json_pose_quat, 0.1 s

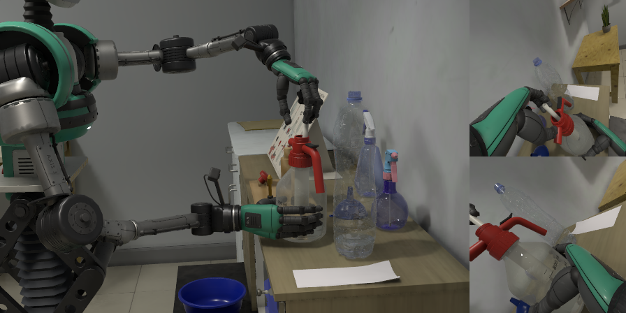R 567 -76 933, 87 49 0, 49 -87 1, 96, tips 17 -15 121, 21 109 122, 4 108 123, -13 106 122, -28 104 102. L 567 -63 1130, -1 -16 -99, -70 71 -11, 38, tips 15 -23 125, 25 -78 125, 5 -74 125, -10 -41 65, -22 -40 58. Base. Camera 363 -1371 1331, 5 98 -21, 100 -6 -5
{"right": {"position": [0.567, -0.076, 0.933], "rotation": [0.176, -0.684, -0.184, -0.684], "gripper": 0.096, "thumb": [0.017, -0.015, 0.121], "index": [0.021, 0.109, 0.122], "middle": [0.004, 0.108, 0.123], "ring": [-0.013, 0.106, 0.122], "little": [-0.028, 0.104, 0.102]}, "left": {"position": [0.567, -0.063, 1.130], "rotation": [0.037, 0.377, -0.923, 0.074], "gripper": 0.038, "thumb": [0.015, -0.023, 0.125], "index": [0.025, -0.078, 0.125], "middle": [0.005, -0.074, 0.125], "ring": [-0.010, -0.041, 0.065], "little": [-0.022, -0.040, 0.058]}, "base": [0.000, 0.000, 0.000]}

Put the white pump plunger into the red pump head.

{"right": {"rotation": [0.176, -0.683, -0.184, -0.684], "gripper": 0.093, "thumb": [0.011, -0.004, 0.122], "index": [0.021, 0.099, 0.125], "middle": [0.005, 0.106, 0.124], "ring": [-0.012, 0.100, 0.124], "little": [-0.028, 0.103, 0.103]}, "left": {"position": [0.587, -0.034, 1.131], "rotation": [0.041, 0.361, -0.929, 0.068], "gripper": 0.064, "thumb": [0.015, -0.010, 0.125], "index": [0.020, -0.085, 0.124], "middle": [0.010, -0.097, 0.125], "ring": [-0.010, -0.040, 0.065]}}
